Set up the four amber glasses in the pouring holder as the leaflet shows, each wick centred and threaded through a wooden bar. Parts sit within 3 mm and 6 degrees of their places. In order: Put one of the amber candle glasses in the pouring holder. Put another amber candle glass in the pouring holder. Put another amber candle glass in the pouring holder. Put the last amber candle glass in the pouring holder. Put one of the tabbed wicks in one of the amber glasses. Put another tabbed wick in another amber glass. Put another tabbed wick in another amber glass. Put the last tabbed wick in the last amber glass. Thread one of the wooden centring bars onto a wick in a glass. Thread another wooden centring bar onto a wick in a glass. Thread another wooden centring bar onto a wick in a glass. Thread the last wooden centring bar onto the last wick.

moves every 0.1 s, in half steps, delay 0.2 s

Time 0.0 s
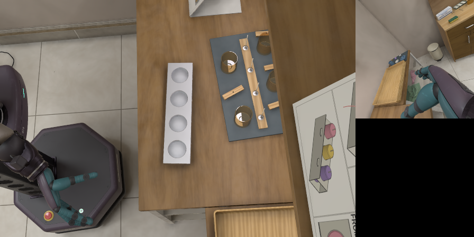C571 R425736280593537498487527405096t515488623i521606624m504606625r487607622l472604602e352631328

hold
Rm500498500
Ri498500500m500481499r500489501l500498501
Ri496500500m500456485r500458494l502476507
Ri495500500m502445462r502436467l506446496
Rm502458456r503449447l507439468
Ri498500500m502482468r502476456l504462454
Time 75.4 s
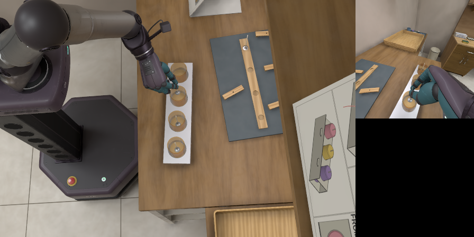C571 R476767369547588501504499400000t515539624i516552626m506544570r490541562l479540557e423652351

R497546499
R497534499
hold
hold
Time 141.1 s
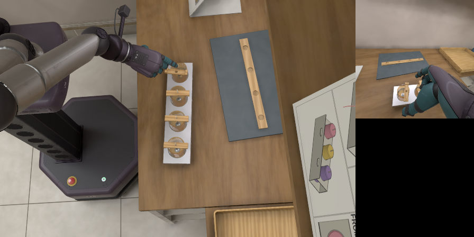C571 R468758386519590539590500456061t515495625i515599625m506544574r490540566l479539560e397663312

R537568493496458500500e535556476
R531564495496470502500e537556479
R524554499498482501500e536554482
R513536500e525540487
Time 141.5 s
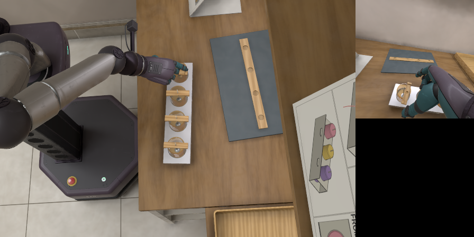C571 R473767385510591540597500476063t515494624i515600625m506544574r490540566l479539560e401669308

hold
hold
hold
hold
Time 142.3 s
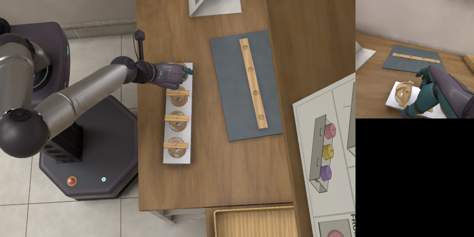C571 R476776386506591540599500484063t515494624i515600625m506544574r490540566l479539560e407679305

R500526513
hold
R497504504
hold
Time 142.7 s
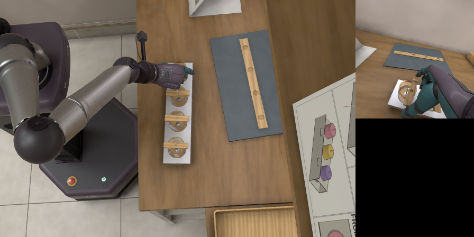C571 R476781388506591540599500484063t515494624i515600625m506544574r490540566l479539560e411685304

hold
Rt500505500i500494500
hold
Ri500495500
Rt500504500i500495500
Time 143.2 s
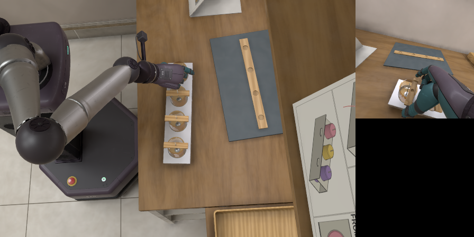C571 R476782388506591540599500484061t515495625i515598625m506544574r490540566l479539560e411686304

Rt500504500i500495500
Rt500504500i500495500
Rt500501500i500499500
Rt500504500i500496500m500500499
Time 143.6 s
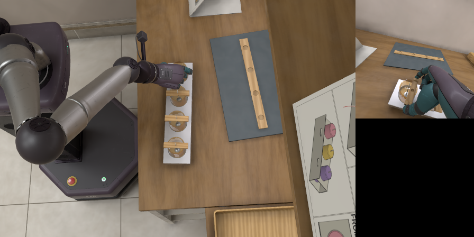C571 R476782388506591540599500484051t515501625i515590625m506544574r490540566l479539560e411686304

Rt500508501i500491501m500500497r500500497l500500497
Rt500509501l501500497
Rt500510500i500490500m500500497r500500497
Rt500510500m500500497r500500497l501501498
Rm500500497l500500498
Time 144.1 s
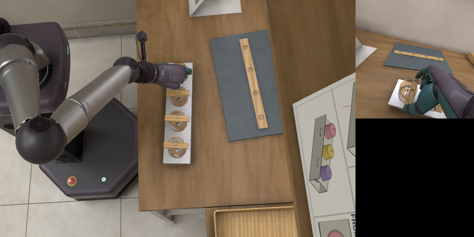C571 R476782388506591540599500484049t515502625i515589626m506544571r490540563l479539557e411686304

Rm500500497r500500497l500500498
Rm500500497r500500497l500500498
hold
Rm500500497r500501497l500501498
R498494501
R501472497m500500497l500501498
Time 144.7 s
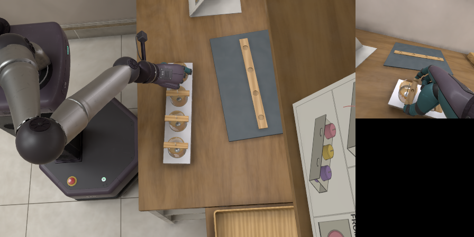C571 R476782388506591540599500484049t515502624i515589625m506544566r490540559l479540554e411686304

R506446495497500499500e480432523
R525428487490502503500m500501498r499501499l500501499e484388557
R545426482480504505500e497364596
R567442482469506509500e524366627
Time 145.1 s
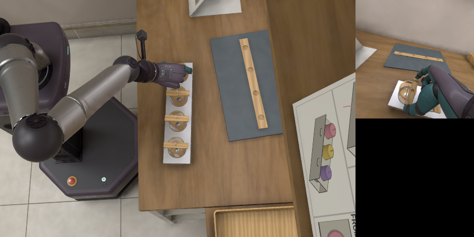C571 R477778388506591540599500484049t515502624i515589625m506544563r490541557l478541552e410682306

R580464482461508511500r500502499e546392638
R585484482454508512500e562432628
R583496483451508514500e570470611
R577504483449508515500e573498591
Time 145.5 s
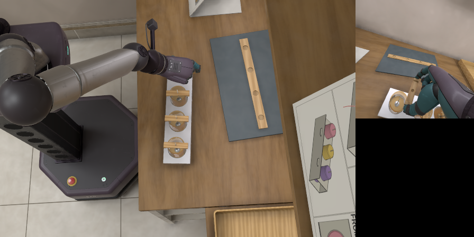C571 R485770384503596527598502481049t515502624i515589625m506545562r490542556l478542551e413662322

R573508485449510515500
R569512485449510515500
R567512486449510515500
R567514486447508516500
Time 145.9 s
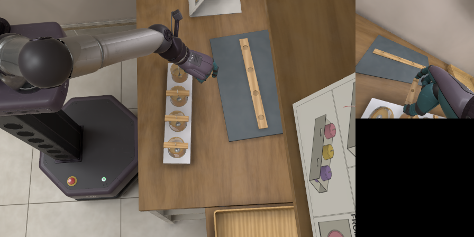C571 R498770380496600501597504476049t515502624i515589625m506545562r490543556l478542551e424659337

R567514486447508516500
R567518486447508516500
R564524485449508515500
R563534486449508515500
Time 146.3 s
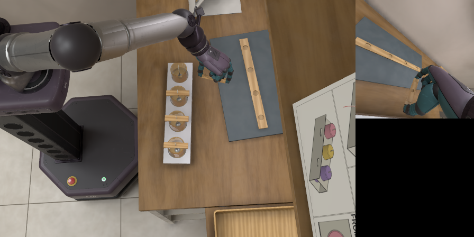C571 R509772377487596475595505470049t515502624i515589625m506545562r490543556l478542551e436666349

R558546486449508515500
R549560491449510515500
R539574494448508513500
R525588496448508513500
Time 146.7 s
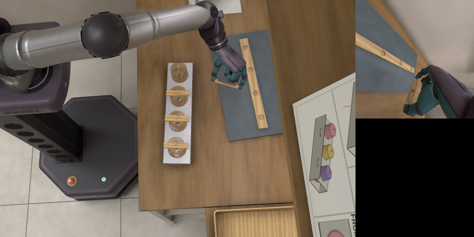C571 R520778373476582448593504464049t515502624i515589625m506545562r490543556l478542551e449682365

R515594499453508513500
R504586500464506509500
R500568500
R497542499
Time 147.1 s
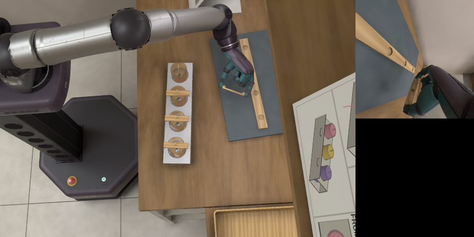C571 R524789372468566432591502459049t515502624i515589625m506545562r490543556l478542551e455698377

R498522496
hold
hold
hold
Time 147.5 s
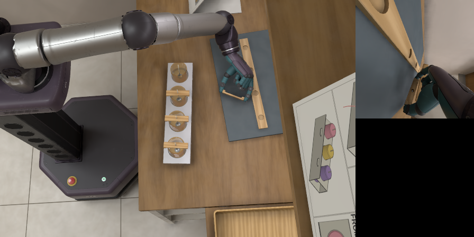C571 R524797372466559427591500458049t515502624i515589625m506545562r490543556l478542551e457709383

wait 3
Rt499509500i501491500
R498498496
hold
hold
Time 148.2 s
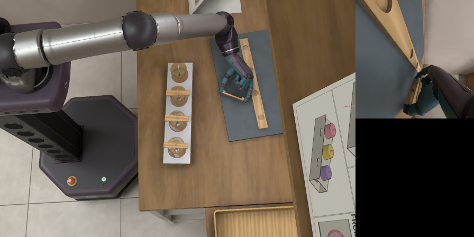C571 R524797372466559427591500458049t515502624i515589625m506545562r490543556l478542551e457709383

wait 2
Rt500505500i500496500
Rt501500500i500499500
Rt500498500i500502500
Rt500496500i500504500
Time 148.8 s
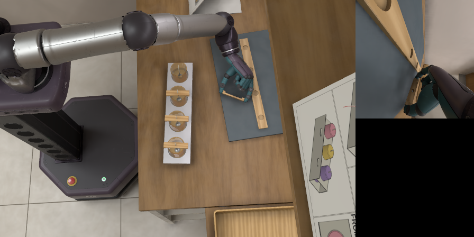C571 R524797372466559427591500458050t514502624i515589625m506545562r490543556l478542551e457709382

Rt500491500i500511500m500499503r500499502l500499501
Rt501493500m500499506r500496503l500500503
Rt501497500i500505500r500499505l500499503
Rm500500506r500499504l501497504
